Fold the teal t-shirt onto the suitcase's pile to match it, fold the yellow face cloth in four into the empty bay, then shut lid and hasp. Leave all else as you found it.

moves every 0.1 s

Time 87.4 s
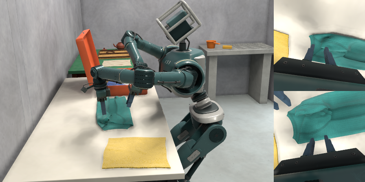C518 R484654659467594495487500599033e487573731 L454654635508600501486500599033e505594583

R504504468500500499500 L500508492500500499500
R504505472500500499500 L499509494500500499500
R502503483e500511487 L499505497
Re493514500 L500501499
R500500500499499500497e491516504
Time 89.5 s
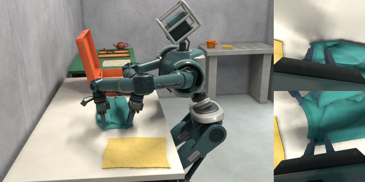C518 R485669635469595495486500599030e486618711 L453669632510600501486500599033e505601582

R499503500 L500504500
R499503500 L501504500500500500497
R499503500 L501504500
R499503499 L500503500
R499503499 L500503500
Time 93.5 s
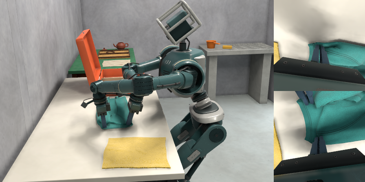C518 R484671637469595495486500599004e485619713 L454672633510599501486500599010e504602583

L501502496500500499522
L500501498
L500499500500500499506
L500497501
L500495501
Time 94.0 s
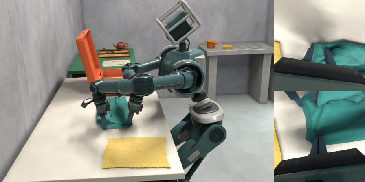C518 R484671637469595495486500599004e485619713 L454671632511599501486500599034e504602583

L500494501
L499494501500500500504
L499494501
L499494501500500500503
L500495501
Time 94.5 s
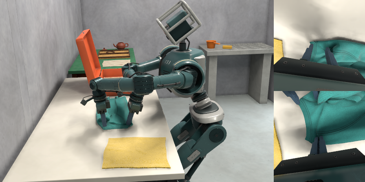C518 R484671637469595495486500599004e485619713 L454668633511599501486500599041e504600583

L500495501500500500503
L500495501
L499495502500500500503
L499496502
L500497502
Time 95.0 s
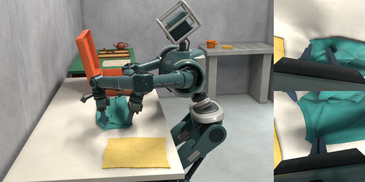C518 R484671637469595495486500599004e485619713 L454665633511599501486500599047e504599583

L500497501
L499498501
hold
L500500500
hold
hold
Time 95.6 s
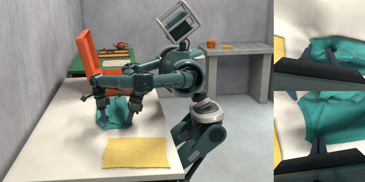C518 R484671637469595495486500599004e485619713 L454664634511599501486500599047e504599583

L499506500
L498512501
L498514502
L498513501500501501500
L499507500
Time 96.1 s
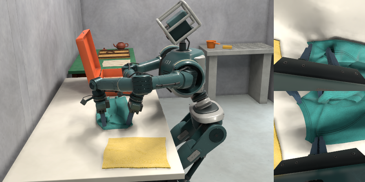C518 R484671637469595495486500599004e485619713 L453669634510599501487500599047e503601584

L500502500
hold
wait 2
L500501500
L500503500
L500504500
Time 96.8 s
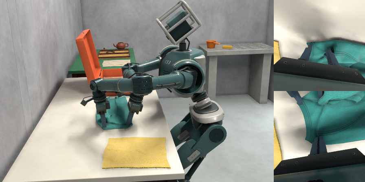C518 R484671637469595495486500599004e485619713 L453670634510599501487500599047e503602584

L500504500
L500504500
L500504500
L500504500
L500504500
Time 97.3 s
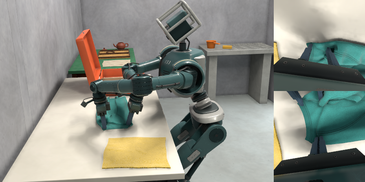C518 R484671637469595495486500599004e485619713 L453672635510600501487500599047e503602584

L500504500
hold
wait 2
L501504499500500499493
hold
hold
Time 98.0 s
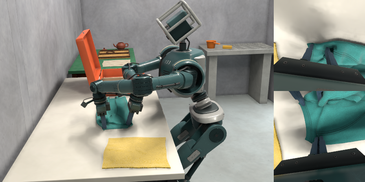C518 R484671637469595495486500599004e485619713 L453672635510599502487499599040e503603584

hold
L500504499499500500494
hold
hold
hold
L500504498499499499494
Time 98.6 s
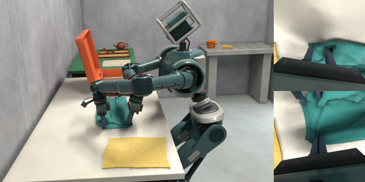C518 R484671637469595495486500599004e485619713 L453672635509600502487499599035e503603584

hold
hold
L501505498
L501505498499500500494
L500504498
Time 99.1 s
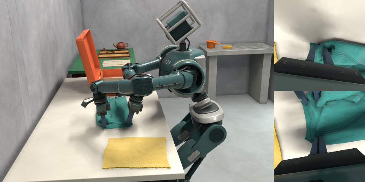C518 R484671637469595495486500599004e485619713 L453672635509600502486499599024e503603584

L500504498499500499500
hold
L500505498499500499493
hold
hold
hold
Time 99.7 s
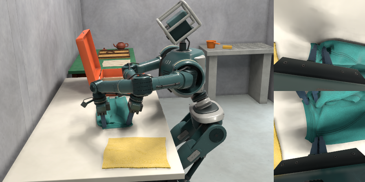C518 R484671637469595495486500599004e485619713 L453672635510599502487499599018e503603584

L500504498499500500493
hold
hold
hold
L501504498499500499495
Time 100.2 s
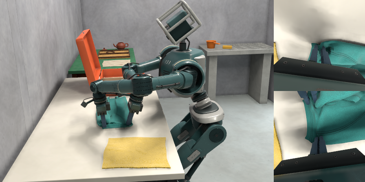C518 R484671637469595495486500599004e485619713 L453672635510600502487499599009e503603584

hold
hold
hold
hold
hold
hold
hold
hold
L500505498
hold
hold
L500504498
hold
hold
hold
hold
hold
hold
hold
L501505499
hold
L500504498
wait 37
R500498498497500499500 L501499497498500500500
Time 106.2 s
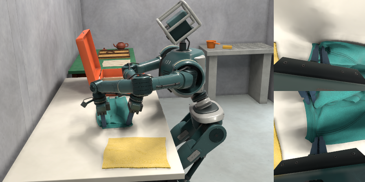C518 R484671637469595495486500599004e485619713 L453672635510599502487500599007e503603584

R501492494494500499500 L501492496495500499500
R502484489491500498500 L501484493493500499500
R503479484489500498495 L502479489491500499500
R503479482488500498500 L503478485490500498500
R503479481488500499500 L503478483490500498500
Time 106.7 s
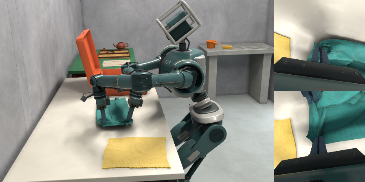C518 R486663630472594479487518597003e484618715 L454663630512599488487513598007e503597585

R502478487491500499500 L502477488492500499500
R502477494494500499500 L501477494493500499500
R501478499495500499500 L500478499494500499500
R500479501496500499500 L500480500496500499500
R500483502 L500482501497500499500
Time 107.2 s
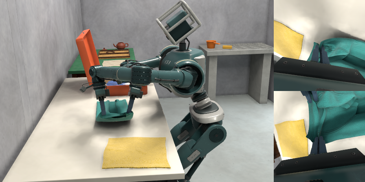C518 R486650627473591468487530595003e483615716 L454651626513596476487525596007e502591587

R500487502499500500500 L500487502
R500493501 L500493502499500500500
hold
hold
hold
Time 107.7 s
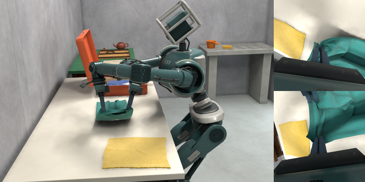C518 R486647627473590467487531594003e482613717 L455647627514596474487527595007e502590589

R500494505499500500500 L499494505
R499486511 L498486511499500500500
R498480518499500500500 L498479517e494486514
R498477522499500500500 L498476521499501501500e495480517
R498478525499500500500 L497478524e495478520
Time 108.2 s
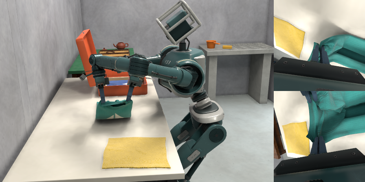C518 R486637636473590465487533594003e479610723 L454638635513595473488528595007e500584594

R497481526499500500500 L496481525e495481521
R496485527499500500500 L496485525500500501500e495482523
R496488529 L496488526499500501500e495484524
R497490530499500500500 L496489527499500501500e493489524
R496490532 L496490529
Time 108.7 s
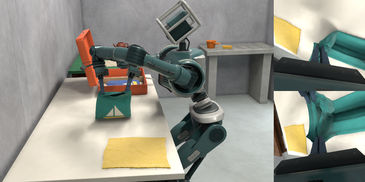C518 R484630652472589463487535593003e476608737 L452631650511595472487529595007e497575607

R495493533 L496492530499500501500
R495494533499500500500 L496495530
R495497532 L495497529500501501500
R495499532 L495499528500501502500
R495502533499500500500 L495502529
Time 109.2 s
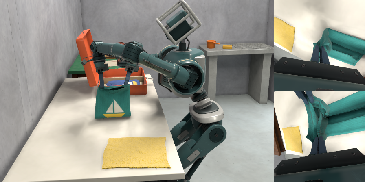C518 R481627670472588462487536592003e474610754 L450628666509595471487530595007e492574621

R494505533 L495505529499500501500
R494508533 L494508529
R495510532499500500500 L494509529499501501500
R495511530 L495510528
R494512530 L495512527
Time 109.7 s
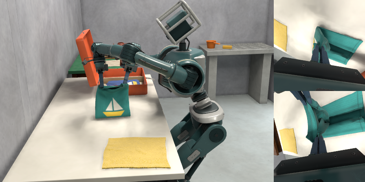C518 R478632688472587460487538592003e478617774 L447633683508595470488531594007e489578637

R495514529499501500500 L494514525499500501500
R495516527 L494516524499500502500
R495519526 L495518524
R496522525 L495521523
R496525524499500500500 L495524522499501501500
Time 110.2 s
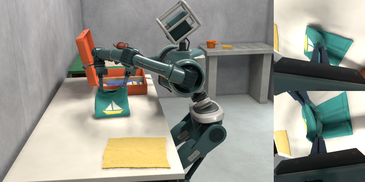C518 R476643703471587459487539591003e488625792 L445644696507595469487532594007e487585652

R496526522 L495525520
R496527520 L495525518
R496526517 L496525516500500501500
R497526515499500500500 L497525514
R498524513 L497524512
